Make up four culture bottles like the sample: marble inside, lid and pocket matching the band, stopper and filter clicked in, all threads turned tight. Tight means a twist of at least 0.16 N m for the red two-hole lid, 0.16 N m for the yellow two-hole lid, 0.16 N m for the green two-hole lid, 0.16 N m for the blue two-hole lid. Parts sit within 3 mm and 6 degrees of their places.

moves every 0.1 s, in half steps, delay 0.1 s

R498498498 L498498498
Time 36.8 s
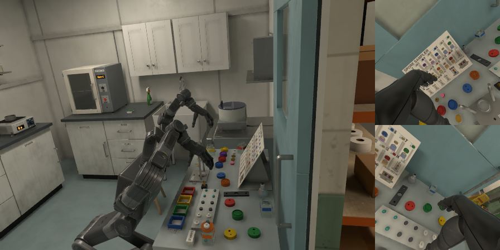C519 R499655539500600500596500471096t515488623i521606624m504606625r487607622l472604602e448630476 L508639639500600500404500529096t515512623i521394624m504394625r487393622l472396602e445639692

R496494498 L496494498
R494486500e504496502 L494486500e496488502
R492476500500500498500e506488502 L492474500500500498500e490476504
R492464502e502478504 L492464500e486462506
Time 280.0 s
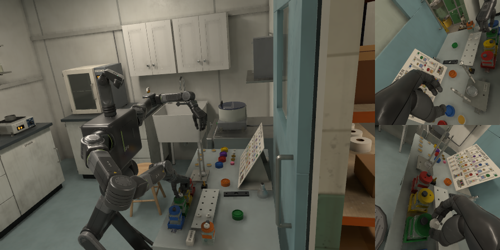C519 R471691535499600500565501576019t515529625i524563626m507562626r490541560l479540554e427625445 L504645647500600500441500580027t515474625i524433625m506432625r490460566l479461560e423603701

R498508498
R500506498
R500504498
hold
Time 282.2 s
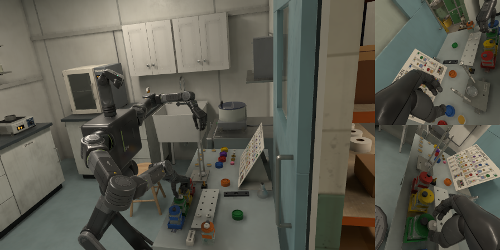C519 R470690535499600500565500576028t515525625i524569626m507568625r490541565l478540559e427625444 L504645647500600500441500580027t515474625i524433625m506432625r490460566l479461560e423603701

Rt500506500i500494500m500494500
Rt500505500i500495500m500494500
Rt500504500i500496500m500494500
Rt500506500i500494500m500494500
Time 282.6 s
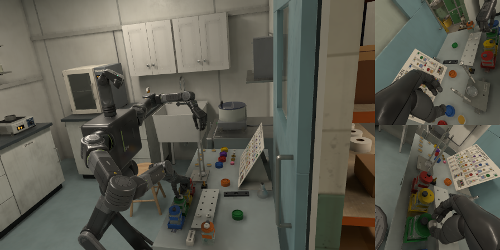C519 R470690535499600500565500576013t515533625i524561626m507561626r491540566l479539560e427625445 L504645647500600500441500580027t515474625i524433625m506432625r490460566l479461560e423603701

Rt500506500i500495500m500496500
R498502498t500501499i500495500m500499499
R498508498t500504499m500496499
R498514498t500508497i499497499m499495498r500500499l500500499
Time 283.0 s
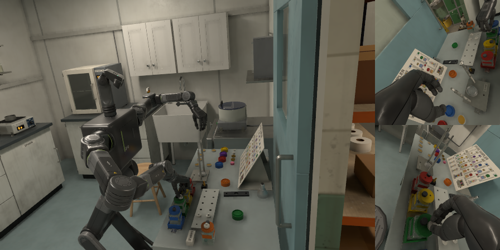C519 R470690535499600500565500576004t515537625i524555626m507557626r491540566l479539560e427625445 L504645647500600500441500580027t515474625i524433625m506432625r490460566l479461560e423603701

R498518498t501512496i499497498m499495498r500500497l500500497
R498524496t501512497
R498532496t502513496i499496498m500497499r500500497
R498534496t502514496r500500497l500500498
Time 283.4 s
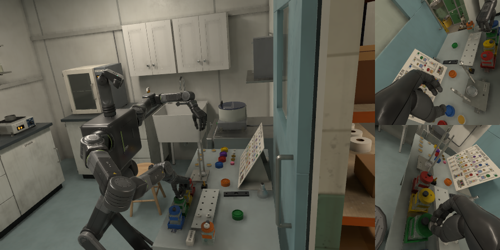C519 R470691535500600500565500576002t514536625i524554625m506553624r491540564l479539557e427626445 L504645647500600500441500580027t515474625i524433625m506432625r490460566l479461560e423603701

R498534496
Rt503516495i498495498m500496499r500500497l501501498
hold
Rt503517494i498494498r499500497l501501498
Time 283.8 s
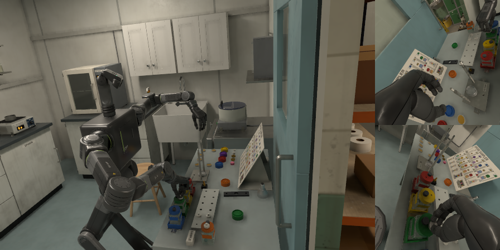C519 R470691535501600500565499576002t514536625i524554625m506553623r491540561l479539555e427627445 L503645647500600500441500580027t515474625i524433625m506432625r490460566l479461560e423603701

R498532494i499494498
R500516496t502508497i500501500m500503501r499500500l501500500
R502500496t502492500i500514501m501515502r500500502l501499502
R502496498t501481500i501518500m500519502r500501505l500499506
R502494498t501477500i500522500m500522502r500501505
